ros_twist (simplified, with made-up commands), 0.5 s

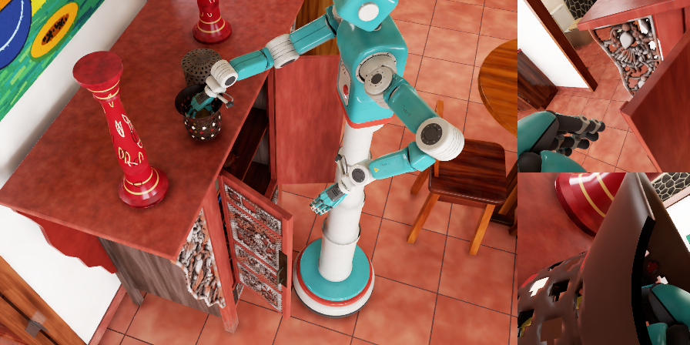R 493 -47 886, 8 -2 -100, 97 24 7, 63, tips 11 -6 82, 16 70 82, 4 68 83, -6 27 39, -14 27 35. L 205 290 857, 5 -39 -92, -91 -39 11, 63, tips 10 8 81, 14 -69 82, 3 -70 83, -8 -70 80, -19 -69 68. Camera 478 1010 2014, -8 -59 -81, -98 19 -4

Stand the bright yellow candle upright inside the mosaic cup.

right_twist: {linear: {x: -0.002, y: 0.000, z: 0.067}, angular: {x: 0.00, y: 0.00, z: 0.00}}
right_gripper: {position: 0.063}
right_thumb: {thumb_x: 0.000, thumb_y: 0.000, thumb_z: 0.000}
right_index: {index_x: -0.002, index_y: -0.001, index_z: 0.000}
right_middle: {middle_x: 0.000, middle_y: 0.000, middle_z: 0.000}
right_ring: {ring_x: 0.000, ring_y: 0.000, ring_z: 0.006}
right_little: {little_x: 0.000, little_y: -0.002, little_z: 0.007}
left_twist: {linear: {x: -0.001, y: 0.000, z: 0.000}, angular: {x: 0.00, y: 0.00, z: 0.00}}
left_gripper: {position: 0.063}
left_thumb: {thumb_x: 0.000, thumb_y: 0.000, thumb_z: 0.000}
left_index: {index_x: 0.000, index_y: 0.000, index_z: 0.000}
left_middle: {middle_x: 0.000, middle_y: 0.000, middle_z: 0.000}
left_ring: {ring_x: 0.000, ring_y: 0.000, ring_z: 0.000}
left_little: {little_x: 0.000, little_y: 0.000, little_z: 0.000}
